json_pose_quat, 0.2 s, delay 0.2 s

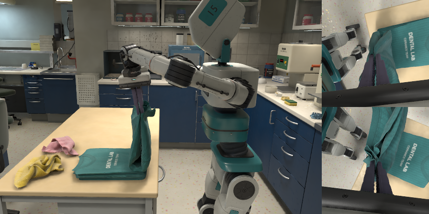R 458 -70 1118, -21 25 -95, 95 29 -14, 6. L 447 135 1118, -15 -9 -98, 99 -7 -15, 5. Base. Camera 377 1250 1442, -2 -96 -26, -100 1 2
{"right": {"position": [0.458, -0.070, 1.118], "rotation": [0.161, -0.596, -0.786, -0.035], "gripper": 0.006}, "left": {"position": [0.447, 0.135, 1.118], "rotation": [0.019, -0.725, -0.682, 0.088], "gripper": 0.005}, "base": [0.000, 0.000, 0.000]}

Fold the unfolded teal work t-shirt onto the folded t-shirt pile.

{"right": {"position": [0.488, -0.069, 1.097], "rotation": [0.164, -0.596, -0.786, -0.027], "gripper": 0.000}, "left": {"position": [0.476, 0.136, 1.097], "rotation": [0.025, -0.724, -0.683, 0.094], "gripper": 0.000}}
